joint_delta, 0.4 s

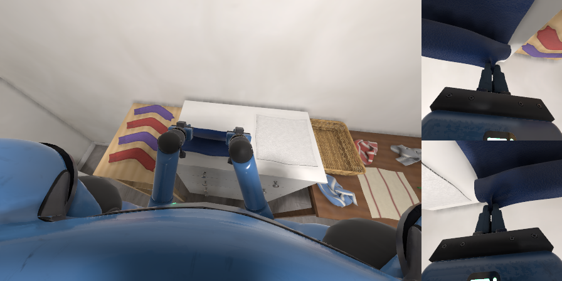R joints -35 -1 136 -26 -91 23, 481 -56 510, 76 0 -64, -1 100 -1, 8. L joints -9 -9 144 -7 -86 7, 477 183 508, 76 1 -65, -1 100 0, 8. Torso joints 716. Base. Head 9 59. Camera 97 10 1063, 50 8 -86, 15 -99 0

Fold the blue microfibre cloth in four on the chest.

R422368506406638619498 L471331503457730556498 B500500500
